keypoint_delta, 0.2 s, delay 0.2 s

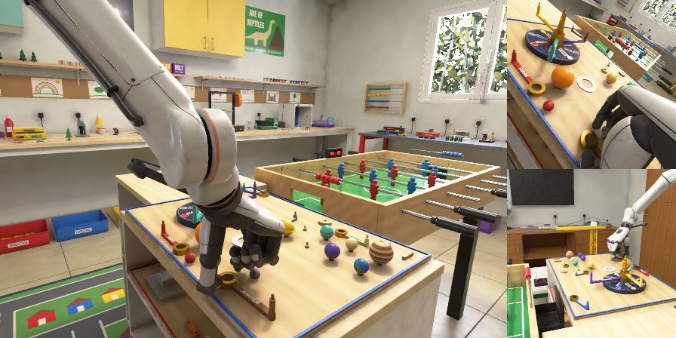R -37 303 483, -9 99 6, 52 0 86, 25, tips 23 34 154, 24 99 156, 9 62 106, -14 57 94, -30 55 84. Base. Camera 1101, 1 21 98, 100 -2 0

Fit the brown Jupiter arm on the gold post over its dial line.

R500512500503499504498499496t500500500i500500500m500500499r500500500l500500500 B500500500
